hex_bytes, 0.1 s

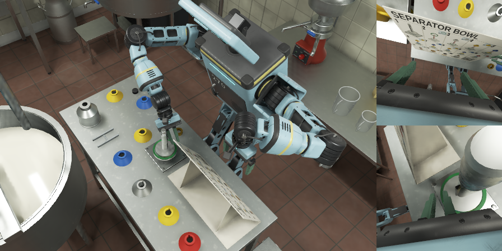R -51 1331 929, 31 81 -50, -92 11 -38, 18. L 190 1078 666, 0 100 0, -61 0 79, 110. Base. Camera 1411, 1 79 61, 100 -1 0

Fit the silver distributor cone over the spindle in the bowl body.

7FE7D36ED7F180481877E800800800800800800000800800800
